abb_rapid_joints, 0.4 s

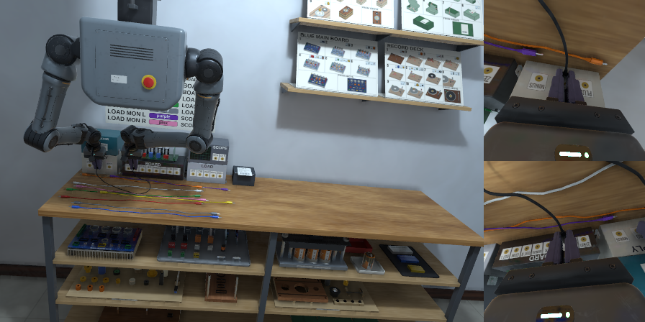R joints 20 3 -71 81 16 -77 57, 414 83 895, 42 -1 -91, 3 100 0, 10. L joints -3 19 -9 90 -23 -56 36, 479 277 857, 42 -1 -91, 3 100 0, 10. Torso joints 605. Base. Camera -1291 -240 1549, 94 -12 -32, -9 -99 11
T_ROB_R: MoveAbsJ [20.3,2.8,-71.1,81.3,16.4,-77.3,56.7], vmax, fine, tool0;
T_ROB_R: g_MoveTo 10.0;
T_ROB_L: MoveAbsJ [-3.3,19.1,-9.5,90.0,-23.2,-56.2,35.7], vmax, fine, tool0;
T_ROB_L: g_MoveTo 10.1;
Set_torso [605.2];
Set_base [0.0,0.0,0.0];

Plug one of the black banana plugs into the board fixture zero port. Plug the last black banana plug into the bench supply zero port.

T_ROB_R: MoveAbsJ [20.5,2.7,-70.7,81.1,16.2,-77.2,56.5], vmax, fine, tool0;
T_ROB_R: g_MoveTo 0.0;
T_ROB_L: MoveAbsJ [-1.0,19.3,-10.7,88.2,-21.3,-54.8,34.8], vmax, fine, tool0;
T_ROB_L: g_MoveTo 0.0;
Set_base [-0.2,0.0,0.0];
